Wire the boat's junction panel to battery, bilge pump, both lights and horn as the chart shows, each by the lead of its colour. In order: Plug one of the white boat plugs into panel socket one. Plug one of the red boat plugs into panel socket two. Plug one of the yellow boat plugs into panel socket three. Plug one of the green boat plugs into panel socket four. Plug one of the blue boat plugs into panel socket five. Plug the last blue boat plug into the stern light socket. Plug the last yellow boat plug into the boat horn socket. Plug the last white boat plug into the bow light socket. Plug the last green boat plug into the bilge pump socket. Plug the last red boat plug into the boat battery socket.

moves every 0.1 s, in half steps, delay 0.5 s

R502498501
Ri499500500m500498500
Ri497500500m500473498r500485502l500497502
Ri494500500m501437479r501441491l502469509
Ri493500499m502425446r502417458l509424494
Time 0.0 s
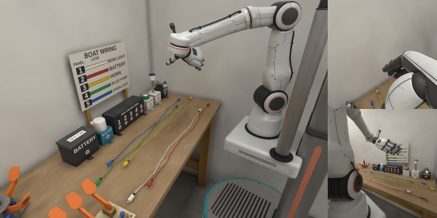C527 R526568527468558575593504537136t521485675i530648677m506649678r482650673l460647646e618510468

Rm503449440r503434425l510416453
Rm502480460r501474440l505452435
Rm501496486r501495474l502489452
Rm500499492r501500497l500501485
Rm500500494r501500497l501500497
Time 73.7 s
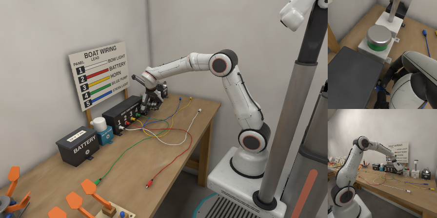C527 R467652537462591483544534583000t524552655i526579657m510564589r486562579l469559572e564554462

R487496506502502501500
R486496508
R486496508
R489496507500500500500
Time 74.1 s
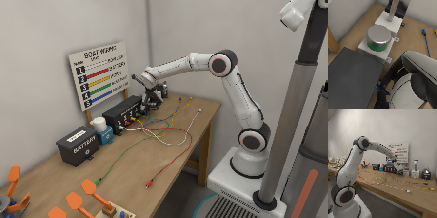C527 R467652537461591483545535582000t524552655i526579657m510564589r486562579l469559572e563554463

hold
R490496505
hold
hold
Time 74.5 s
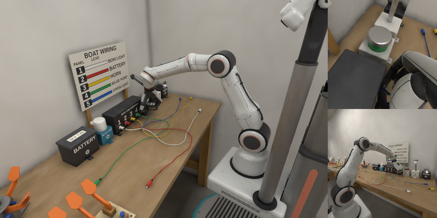C527 R465652538461591485547534581000t523552655i526579657m510564589r486562579l469559572e562555463

R499498502500494500500
R506498502500488500500
R506498500
Rt503518491i503482489
R502498501t501506497i501494497
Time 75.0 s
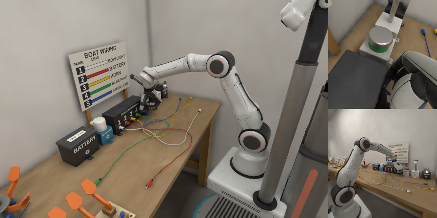C527 R465652538461591484548534581000t522552654i526579657m510564589r486562579l469559572e561555463

R499496502t499500500i498500500
R497494503t499499500i497501500
Rt500498500i499502500
Rt500497500i500503500
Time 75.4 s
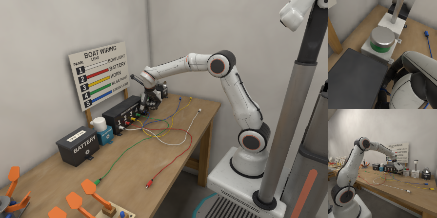C527 R465652538462591482543534583000t523552655i527579657m510564589r486562579l469559572e562554463

Rt500494500i499507499m500499503r500499502l500499502
R503498499t501494500i499508499m500499508l501496504
Rt501497500i499505499m499499508r500497508l500499506
R509490499t501499500m499500509r500498505l502497506
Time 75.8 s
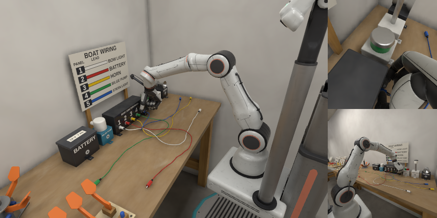C527 R465652538462591482544534583000t523551655i526580658m510564589r486562579l469559572e562555464

R520478497t501496500i500504500m500500508r500498509l501499507
R535458492502502501500m500498506r500499507l501499506
R549440484503506499500m500500503r500499506
R562436495503514497500i499501500m500500502
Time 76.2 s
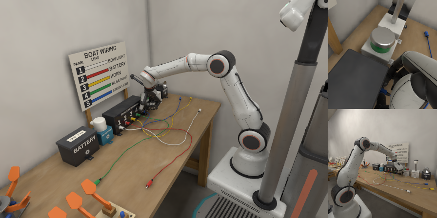C527 R465652538462591482543534583009t523545655i525588657m510563594r486560581l469557575e562555464

R573452520506522496500
R578472543507526494500
R579482557508530495500
R577492562509532493500
